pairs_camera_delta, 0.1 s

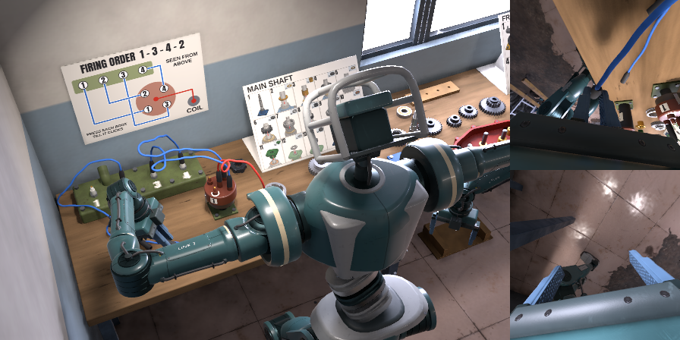R 621 206 1915, 3 71 70, 92 25 -30, 110. L -244 195 1679, 47 66 58, 15 -71 69, 16. Base. Camera 2211, -3 -71 -70

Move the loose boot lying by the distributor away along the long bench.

R: position x=+0 y=+0 z=+0 | L: position x=-33 y=+25 z=-24 rotation rx=-0.8 ry=+0.7 rz=+5.5 grip=-16 | base forward=+0 left=+0 turn_left=+0.0
